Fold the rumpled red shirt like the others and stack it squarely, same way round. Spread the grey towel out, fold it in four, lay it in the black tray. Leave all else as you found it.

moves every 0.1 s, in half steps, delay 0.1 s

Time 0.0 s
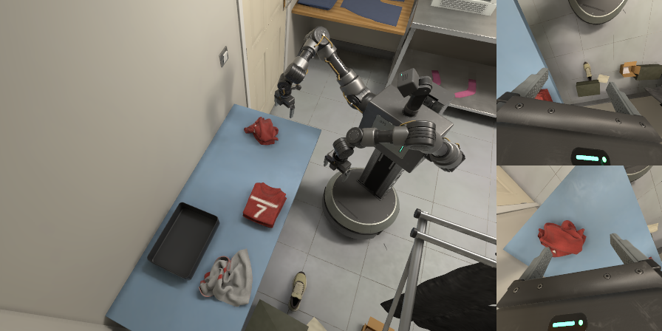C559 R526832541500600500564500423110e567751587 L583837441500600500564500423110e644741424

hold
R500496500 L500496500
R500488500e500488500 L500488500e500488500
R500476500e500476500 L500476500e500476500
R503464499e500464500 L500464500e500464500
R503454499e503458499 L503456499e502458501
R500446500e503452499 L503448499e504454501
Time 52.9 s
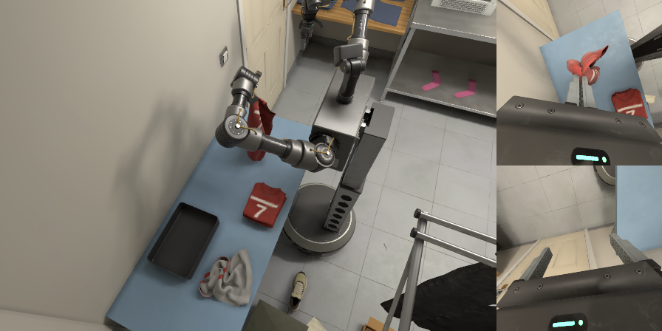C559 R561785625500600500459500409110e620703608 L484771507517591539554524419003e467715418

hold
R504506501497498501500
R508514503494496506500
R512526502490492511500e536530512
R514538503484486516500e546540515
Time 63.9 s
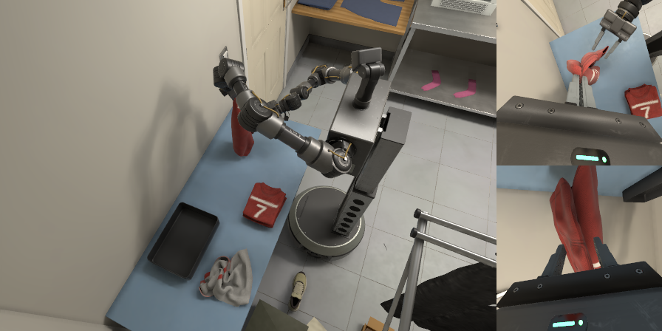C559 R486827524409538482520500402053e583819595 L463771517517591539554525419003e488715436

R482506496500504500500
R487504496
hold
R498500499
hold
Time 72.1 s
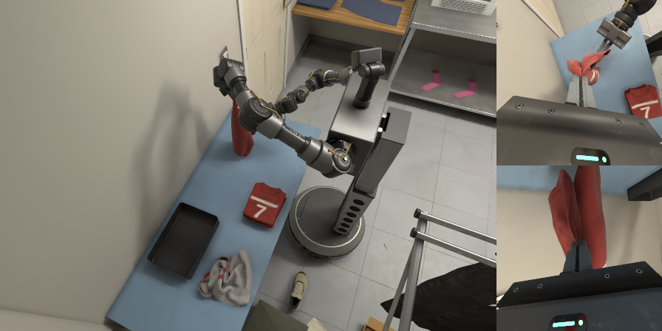C559 R482829523409538484517500401003e580822591 L463771517517591539554524419003e488715436

R510500501499498491500 L504500508501496496500
R513500500499498489500 L503502509503494497500
R516498501500500487500 L504502512503494497500
R518498502500498487500 L504500512503494497500
R520498504500498487500 L506500515504492495500
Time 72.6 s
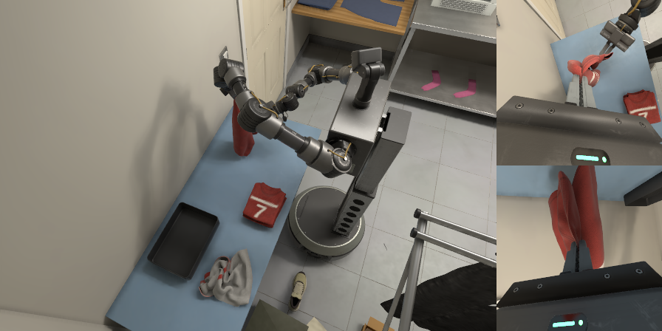C559 R485828523412544483518498402003e577815595 L464772519518589541558524422003e487717437

R522496503499498485500 L505502516504492495500
R522496505499498483500 L506502519504492495500
R524494504499498483500 L506502519504490495500
R525492506500498481500 L508504521504490493500
R529492508500498481500 L508504521504490493500
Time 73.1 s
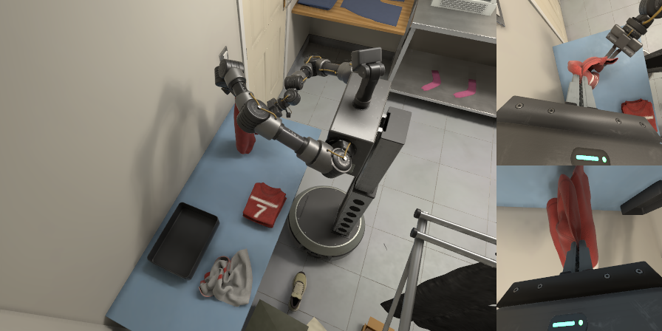C559 R490827524418554481519495402003e569801598 L465772524519587545565523427003e486719438

R529490508500498481500 L510504522504490493500
R531488508501498479500 L509504524506488494500
R534486507501498479500e473420506 L510504527506488494500
R536484506499498477500e479410508 L508504526504490493500
R540482507497498476500e490402511 L510504528504490493500
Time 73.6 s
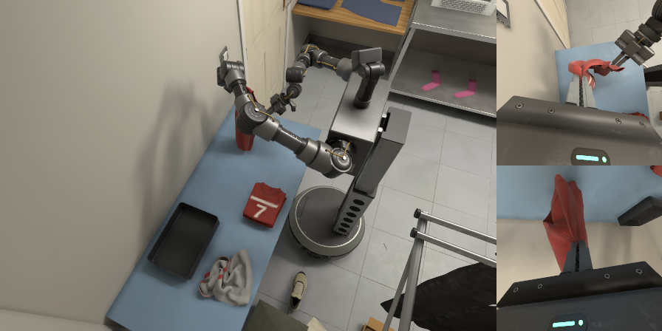C559 R498824526428567480520492402003e561784600 L467774530519584550573522435003e484723439

R546478509498496474500e498402512 L511506531504490493500
R550474508499496472500e501400511 L515508532504490493500
R552468509499496472500e508392507 L516508535504492493500
R553466507499496472500e518390508 L514508534506492494500
R554462507499496472500 L514508534506490494500
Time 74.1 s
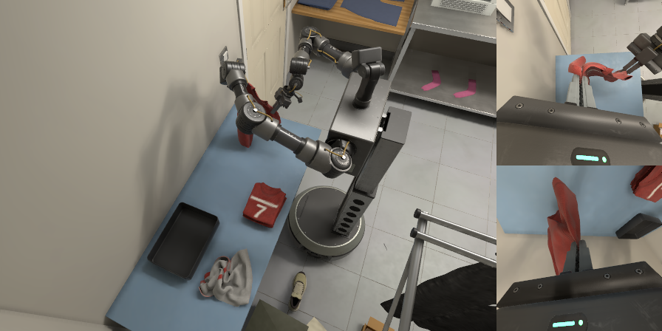C559 R509819529444580478519487403003e560759603 L470775538520581554579519442003e484727442

R552460509499496472500 L514508534504490493500
R549458510497496472500 L516510535504490493500
R545460511497496472500 L513510536504490493500
R539460511498496474500 L512510533504490493500
R532462511498496474500e525450502 L511508531504492493500
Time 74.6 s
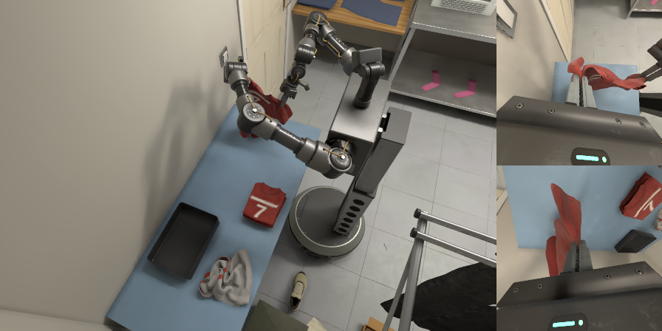C559 R522809532465591477518482403003e567742605 L474778546521578559585516449003e484732447

R528464511497496476500e527446501 L511508529504494495500
R525464513497496478500e524456497 L512506527504494495500
R523466512498496480500 L512508527504494495500
R523466514498498480500 L512508527504494495500
R519468513500498481500 L510508527504494495500
